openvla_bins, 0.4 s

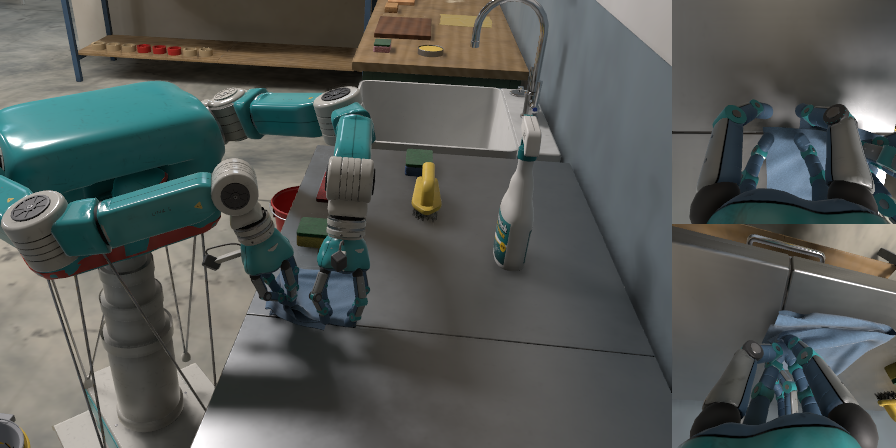R -79 120 1024, 33 82 48, 63 -56 54, 0, tips 0 -3 121, 9 0 128, 0 6 124, -4 0 126. L 5 142 994, -8 98 17, -77 5 -63, 38, tips 0 26 123, 25 0 123, 0 -26 123, -26 0 123. Camera 653, 2 -87 -50

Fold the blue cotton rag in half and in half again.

129 129 129 128 133 122 0 128 128 128 128 128 128 128 128 128 128 128 128 127 135 136 128 128 128 78 128 128 128 128 128 128 128 128 128 128 128 128
